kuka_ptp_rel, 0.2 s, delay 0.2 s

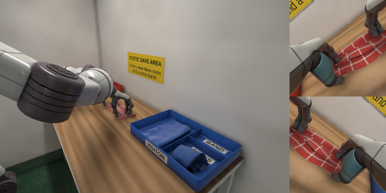R joints 60 37 -81 95 27 -61 67, 701 -100 31, 0 0 -100, 100 5 0, 50, tips 21 23 153, 30 93 155, 6 93 155. L joints 32 20 -35 93 13 -71 30, 707 87 33, 0 0 -100, -99 10 0, 50, tips 22 -22 154, 30 -93 154, 6 -93 155. Torso joints 570. Base. Camera 294 -886 477, 56 75 -36, 80 -59 1

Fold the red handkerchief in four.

R: PTP_REL {A1 -0.06, A2 0.03, A3 0.01, A4 0.15, A5 -0.09, A6 -0.08, A7 0.09}
L: PTP_REL {A1 -0.03, A2 0.02, A3 0.00, A4 0.06, A5 -0.01, A6 -0.02, A7 0.01}
L: GRIP(49.7)
